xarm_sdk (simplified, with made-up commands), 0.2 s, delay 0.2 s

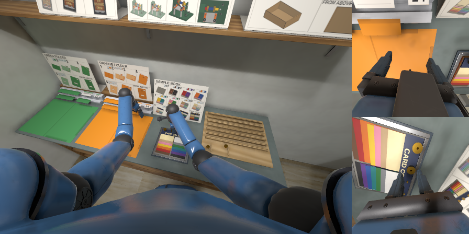R 535 48 79, 0 0 -100, 97 26 0, 36. L 635 339 111, 8 -1 -100, -36 -93 -2, 94. Base. Camera 103 5 833, 58 3 -81, 6 -100 0
right.set_servo_cartesian([535.2, 48.4, 79.1, 179.8, -0.1, 104.9])
right.set_gripper_position(323)
left.set_servo_cartesian([635.0, 339.3, 111.4, -178.9, -4.3, -21.4])
left.set_gripper_position(850)
base.move(0.0, 0.0, 0.0)

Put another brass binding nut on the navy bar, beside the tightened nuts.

right.set_servo_cartesian([510.3, -16.6, 88.3, 179.9, -0.3, 150.7])
right.set_gripper_position(368)
left.set_servo_cartesian([634.9, 339.2, 111.5, -178.9, -4.3, -21.4])
base.move(0.0, 0.1, 0.0)
